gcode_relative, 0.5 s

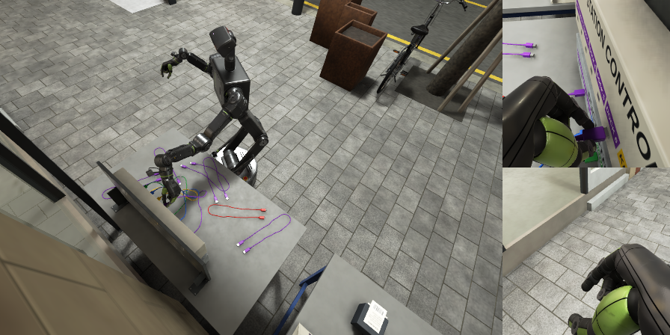R 399 -451 184, 41 45 -79, 74 -67 0, 18, tips 15 24 124, 15 70 125, 6 44 74, -10 40 66, -21 39 60. L 557 647 211, 52 27 -81, 61 -79 12, 2, tips 9 -35 124, 16 -59 126, 7 -45 63, -10 -43 56, -22 -41 51. Base. Camera 405 1249 1310, -25 -51 -82, -94 34 8

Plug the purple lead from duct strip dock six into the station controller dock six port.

T1 G91 G1 X-1.0 Y-0.7 Z0.1 A0.0 B0.0 C0.0 S18.1
T2 G91 G1 X3.5 Y1.1 Z0.9 A-1.1 B-0.9 C-0.1 S0.0
T2 M100 (thumb) 2.4 -3.0 -2.3
T2 M100 (index) 1.0 1.9 -1.9
